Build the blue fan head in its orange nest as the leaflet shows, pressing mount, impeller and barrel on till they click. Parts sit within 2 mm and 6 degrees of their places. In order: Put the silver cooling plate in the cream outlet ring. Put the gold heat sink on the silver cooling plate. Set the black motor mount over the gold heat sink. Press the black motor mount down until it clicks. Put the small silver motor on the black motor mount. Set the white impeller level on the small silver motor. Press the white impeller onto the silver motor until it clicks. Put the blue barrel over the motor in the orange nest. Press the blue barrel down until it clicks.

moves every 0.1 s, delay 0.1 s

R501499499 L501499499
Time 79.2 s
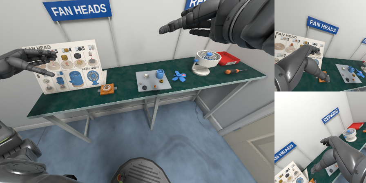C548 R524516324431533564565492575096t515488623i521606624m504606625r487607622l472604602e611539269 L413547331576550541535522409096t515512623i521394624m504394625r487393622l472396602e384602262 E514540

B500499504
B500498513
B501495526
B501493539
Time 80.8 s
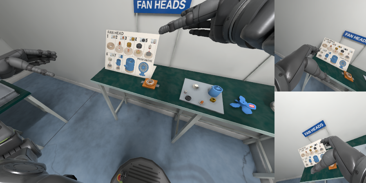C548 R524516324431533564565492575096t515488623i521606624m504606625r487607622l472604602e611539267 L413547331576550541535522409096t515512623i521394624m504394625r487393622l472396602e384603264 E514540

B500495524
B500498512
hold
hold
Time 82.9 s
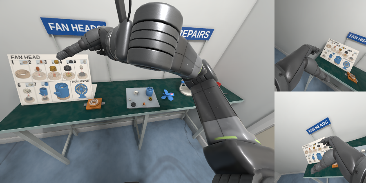C540 R460519317406533507504492600096t515488623i521606624m504606625r487607622l472604602e562542328 L369550253534550580584522450096t515512623i521394624m504394625r487393622l472396602e389606181 E475532

hold
Ri499500500m500496500
Ri497500500m500476497r500484501l500495502
Ri496500500m501450480r500456492l502471507
Ri495500500m502445456r502438465l506442491
Rm502466457r503453448l507442463
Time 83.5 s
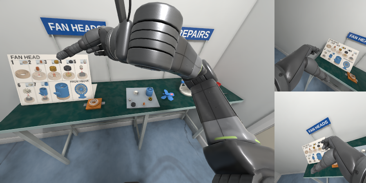C540 R460519317406533507504492600077t515488623i517605624m505556604r488560611l474571608e562542328 L369550253534550580584522450096t515512623i521394624m504394625r487393622l472396602e389606181 E475532

Rm501488474r502479458l505468455
Rl501493470
Rm500499495l500501487
Rr500500498
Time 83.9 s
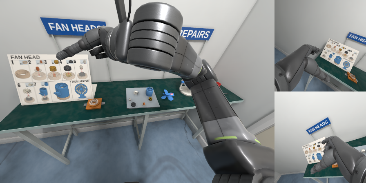C540 R460519317406533507504492600072t515488623i515605624m506544577r490539570l479539563e562542328 L369550253534550580584522450096t515512623i521394624m504394625r487393622l472396602e389606181 E475532

Rr500500498l500501497
R502501500t500503501i500491502r500501497l500500499
R507507503t500509502i500486502
R513514507t500511501i500484501
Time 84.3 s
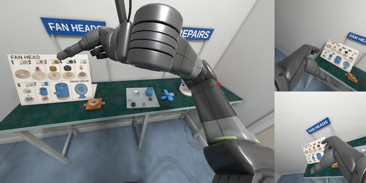C540 R461521318406533507504492600064t515491624i515597625m506544575r490540567l478539560e563543328 L369550253534550580584522450096t515512623i521394624m504394625r487393622l472396602e389606181 E475532

R520522511500500499500t500511500i500488500
R524529514500501498500t500510500i500489500
R528535517499501496500t500511500i500488500
R530539518498501494500t500512500i500488500
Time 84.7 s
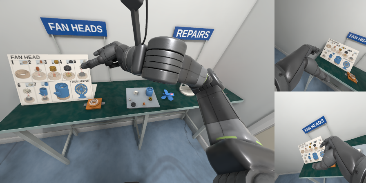C540 R468530322407535507505492600045t515503625i515583626m506544575r490540566l478539560e572549327 L369550253534550580584522450096t515512623i521394624m504394625r487393622l472396602e389606181 E475532

R532540519498502492500t500511500i500488500
R532540519498503491500t500510500i500489500
R532540519497503490500t500509500i500494500
R531540519497503490500t500509500i500495500
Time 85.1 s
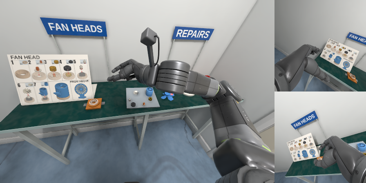C540 R483550331413548509508495600022t515518625i515568626m506543574r490540566l478539560e593559319 L368550253534550580584522450096t515512623i521394624m504394625r487393622l472396602e389606181 E475532

R531539519497503489500t500507500i500498500
R531540519497503488500t501512497i502485496m500500498r500500498l501500498
R531540520497503488500t500502500i500499500m500500499r500500499l501500500
R531540520497504489500t500503499i500498499
